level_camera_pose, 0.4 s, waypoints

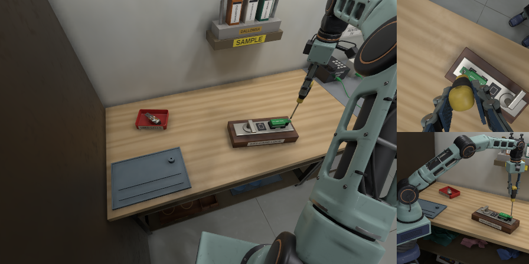R 405 463 593, 5 100 -2, -53 1 -85, 31. Base. Head 12 51. Camera 735, 0 78 63, 100 0 0
R601616398505600498447501415031 B500500500 E500500

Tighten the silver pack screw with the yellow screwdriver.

R601616397504600503538501407000 E499500
